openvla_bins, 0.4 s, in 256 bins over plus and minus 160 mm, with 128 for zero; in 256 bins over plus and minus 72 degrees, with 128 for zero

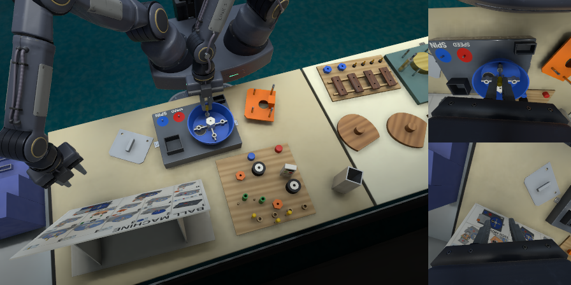R -390 96 760, 1 41 91, 71 -65 29, 41. L -25 -124 923, 5 62 78, 98 -17 7, 10. Base. Camera 913, 0 -41 -91

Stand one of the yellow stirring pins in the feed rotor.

128 128 128 128 128 128 94 129 130 131 128 128 128 0 128 128 128
